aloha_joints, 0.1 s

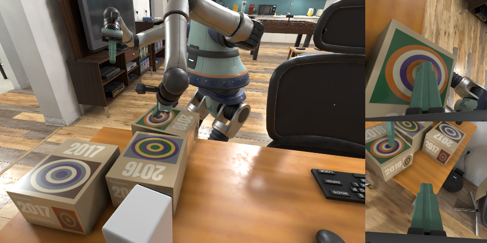R joints 60 40 -41 108 -96 74 -23, 490 -69 1000, 32 69 -65, 95 -28 17, 0. L joints 115 -15 141 95 81 86 -90, 440 193 855, -3 -66 -75, -40 -68 62, 0. Torso joints 275. Camera 710 755 1203, -49 -70 -52, -83 56 2
[2.008, -0.262, 2.460, 1.661, 1.412, 1.497, -1.568, 0.00, 1.044, 0.693, -0.710, 1.888, -1.683, 1.295, -0.401, 0.00, 0.275]

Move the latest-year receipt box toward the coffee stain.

[1.997, -0.267, 2.469, 1.651, 1.426, 1.484, -1.563, 0.01, 1.046, 0.691, -0.711, 1.883, -1.683, 1.296, -0.402, 0.00, 0.274]
